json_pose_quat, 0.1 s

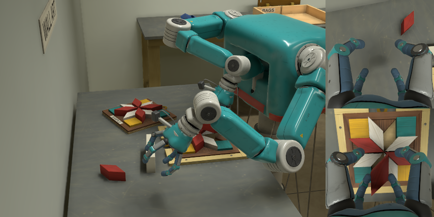R 308 74 99, 39 -11 -91, -80 -52 -28, 64, tips 0 -45 123, 44 0 123, 0 33 124, -33 0 124. L 597 311 136, 58 -27 -77, 20 -87 46, 75, tips 0 45 123, 44 0 123, 0 -44 123, -44 0 123. Base. Camera 929 1269 759, -31 -85 -42, -93 35 -2
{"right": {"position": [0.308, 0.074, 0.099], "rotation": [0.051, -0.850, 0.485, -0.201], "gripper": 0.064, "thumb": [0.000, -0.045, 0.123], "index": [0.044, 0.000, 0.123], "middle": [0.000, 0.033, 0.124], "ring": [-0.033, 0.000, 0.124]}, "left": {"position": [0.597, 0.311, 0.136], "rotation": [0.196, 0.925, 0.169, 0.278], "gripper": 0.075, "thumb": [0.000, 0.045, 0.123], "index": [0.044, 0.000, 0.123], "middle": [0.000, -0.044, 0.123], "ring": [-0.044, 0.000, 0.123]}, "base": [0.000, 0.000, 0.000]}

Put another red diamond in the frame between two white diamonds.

{"right": {"position": [0.305, 0.082, 0.088], "rotation": [0.053, -0.857, 0.474, -0.196], "gripper": 0.050, "index": [0.045, 0.000, 0.123], "middle": [0.000, 0.026, 0.122], "ring": [-0.026, 0.000, 0.122]}, "left": {"gripper": 0.076}, "base": [0.000, 0.000, -0.001]}
